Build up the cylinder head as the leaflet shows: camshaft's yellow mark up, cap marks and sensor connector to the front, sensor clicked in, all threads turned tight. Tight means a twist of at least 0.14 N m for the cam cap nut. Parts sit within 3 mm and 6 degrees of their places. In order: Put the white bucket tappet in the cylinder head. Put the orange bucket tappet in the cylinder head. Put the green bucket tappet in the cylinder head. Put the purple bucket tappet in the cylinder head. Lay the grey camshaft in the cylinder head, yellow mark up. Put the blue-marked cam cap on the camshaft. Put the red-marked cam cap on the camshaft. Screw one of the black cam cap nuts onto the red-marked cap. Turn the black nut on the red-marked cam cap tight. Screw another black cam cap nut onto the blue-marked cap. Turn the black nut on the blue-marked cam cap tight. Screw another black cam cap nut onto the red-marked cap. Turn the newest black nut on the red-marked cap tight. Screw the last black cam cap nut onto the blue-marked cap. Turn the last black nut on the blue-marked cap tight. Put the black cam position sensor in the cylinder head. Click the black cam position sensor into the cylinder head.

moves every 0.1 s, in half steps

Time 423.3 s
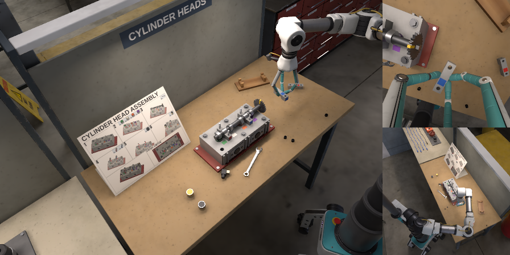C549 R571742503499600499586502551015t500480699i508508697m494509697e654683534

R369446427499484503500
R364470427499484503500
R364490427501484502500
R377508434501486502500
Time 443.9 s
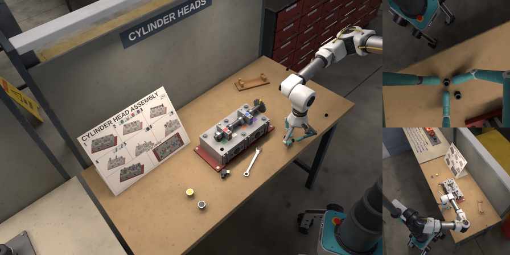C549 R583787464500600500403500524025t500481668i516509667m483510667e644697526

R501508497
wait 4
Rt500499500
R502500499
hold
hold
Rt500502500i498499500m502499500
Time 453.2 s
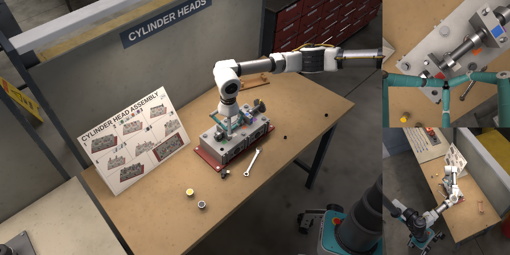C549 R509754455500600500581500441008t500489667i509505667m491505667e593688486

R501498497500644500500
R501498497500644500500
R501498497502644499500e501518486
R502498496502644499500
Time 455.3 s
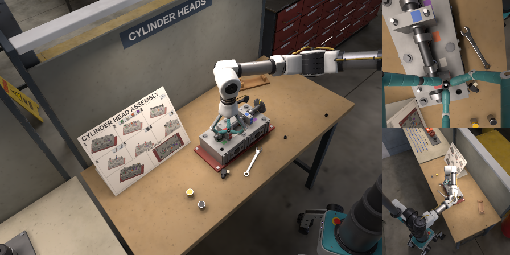C549 R509754455500600500503500400020t500483667i514508667m486508668e593690485

R502498496500362500500m499501500e498490504
R502498496500362500500
R502496496500360500500
R502496499500360500500
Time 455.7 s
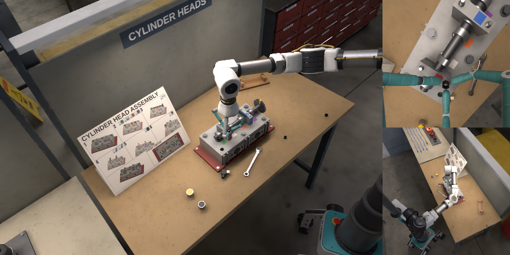C549 R509754455500600500576500436022t500482667i515508667m485508668e593687486

R502498499500360500500
R502498499500360500500
R501498497500360500500
R501496497500360500500
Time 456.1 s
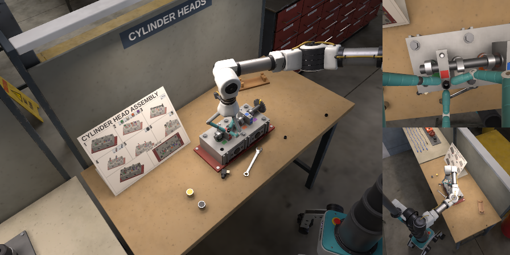C549 R509754455500600500599500515022t500482667i515508667m485508668e593685487

R501498497500362500500e500496500
R502498499500362500500
R501498497500360500500
R502498496500360500500
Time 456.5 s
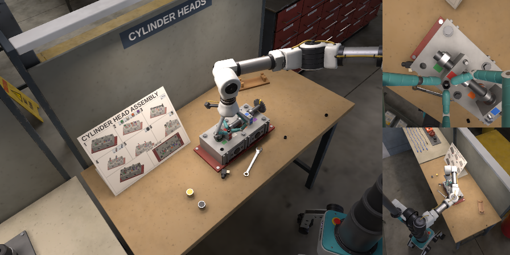C549 R509754455500600500555500583022t500482667i515508667m485508668e592683488

R501496497500360500500
R503498498500360500500
R502498499500360500500
R502498496500360500500
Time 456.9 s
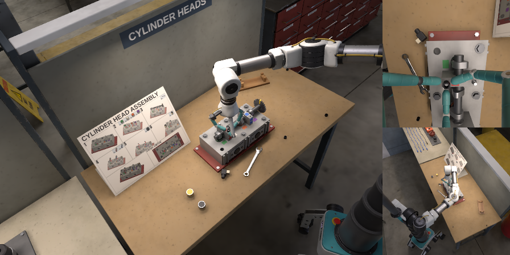C549 R509754455500600500474500597022t500482667i515508667m485508668e592681488

R501496497500360500500
R501498497500360500500
R501498497500368500500
R502498496500408500500
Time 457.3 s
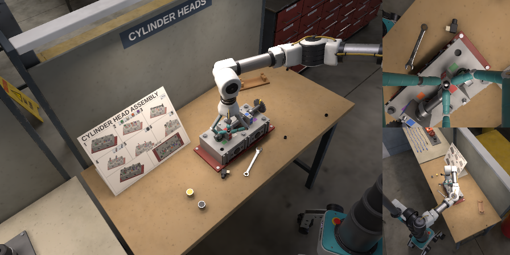C549 R509754455500600500411500546022t500482667i515508667m485508668e592679489

R502496496500452500500
hold
R502498499
hold
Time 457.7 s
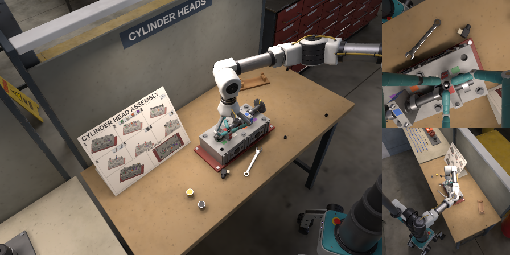C549 R509754455500600500403500526022t500482667i515508667m485508668e592679489

Rt500502500i498499500m503499500
R501498497500502500500t500505500i496498500m505498500
Ri496498500m504497500
R502498496500504500500t500505500i496498500m504497500
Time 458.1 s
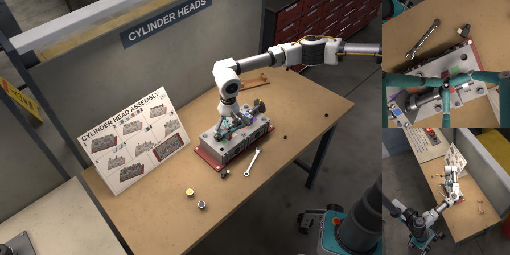C549 R509754455500600500404500527013t500487667i511506667m489506668e592679489

R502498496500506500500t500505500i496498500m504497500
R502498496500518500500t500505500i496498500m500500499
R501498497500534500500t500502498i497498498m504498497e499510494
R501498497500570500500t500504496i493496495m508495495
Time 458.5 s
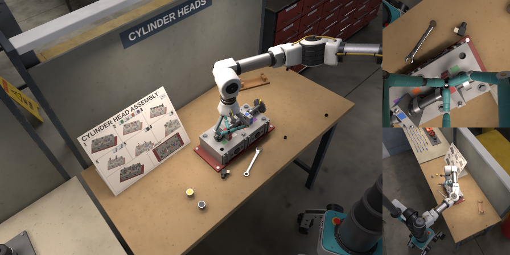C549 R509754455500600500408500540009t500489667i510505668m490506667e592679489

R501498497500604500500
R502498496500628500500t500505497
R502496496500638500500t500506497i492496496m508495496
R502498496500640500500t500507496i491496495m509495495
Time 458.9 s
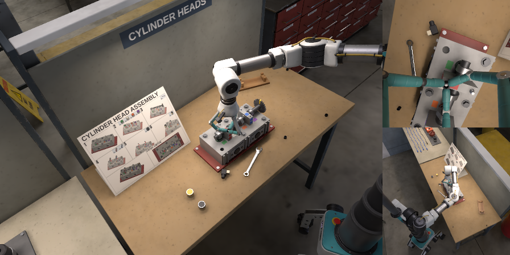C549 R509754455500600500460500592009t500490667i509505667m491505667e592681489

R502498496500640500500i490495494m510494494
R502498496502640499500
R502496496500640500500e499514494
R502496496500642500500
